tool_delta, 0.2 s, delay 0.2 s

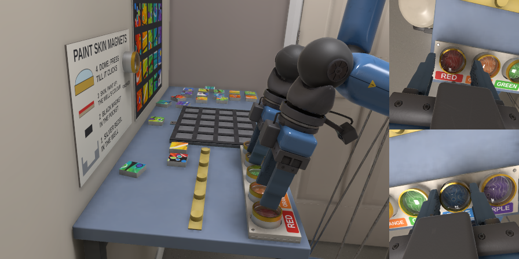R 156 325 688, -26 97 2, 9 0 100, 50. L 138 292 479, -25 97 2, 9 0 100, 59. Base. Camera 362, 1 36 93, 100 -4 0

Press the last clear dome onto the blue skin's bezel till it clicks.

R500500500500499500515 L501500500500500500500
